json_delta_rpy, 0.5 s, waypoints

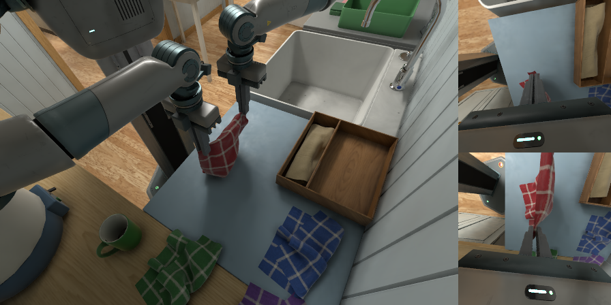R 420 28 178, 0 0 -100, 92 38 -1, 9. L 349 215 159, -1 0 -100, 92 39 -1, 2. Base. Camera 802 -78 669, -54 25 -81, 55 83 -11

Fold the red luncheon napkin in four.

{"right": {"position": {"x": 9.7, "y": -31.5, "z": 17.8}, "rotation": {"roll": 0.3, "pitch": 0.2, "yaw": 0.0}, "grip": 0.05}, "left": {"position": {"x": 7.4, "y": -25.5, "z": 25.9}, "rotation": {"roll": -0.3, "pitch": -0.3, "yaw": 0.6}, "grip": 0.04}}
